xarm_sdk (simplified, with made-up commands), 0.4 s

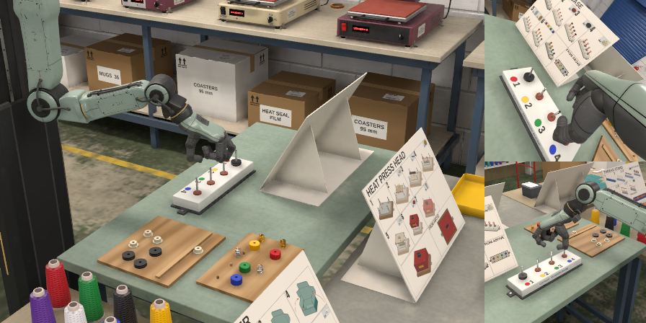R 465 195 102, 0 1 -100, 85 52 1, 25, tips 22 25 129, 22 87 130, 8 53 90, -14 49 80. Base. Camera 1587 -1248 988, -52 74 -43, 82 57 -2
arm.set_servo_cartesian([464.9, 195.2, 102.4, 179.7, -0.5, 121.3])
arm.set_gripper_position(187)
arm.move_thumb(22.4, 25.2, 129.0)
arm.move_index(22.3, 86.7, 130.1)
arm.move_middle(8.3, 52.6, 89.6)
arm.move_ring(-13.5, 48.6, 79.7)
base.move(0.0, 0.0, 0.0)

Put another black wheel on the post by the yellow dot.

arm.set_servo_cartesian([473.3, 92.9, 97.7, 179.9, 0.0, 118.1])
arm.move_thumb(22.5, 25.1, 129.1)
arm.move_middle(8.3, 52.6, 88.9)
arm.move_ring(-13.5, 48.6, 79.8)
base.move(0.1, 0.0, 0.0)
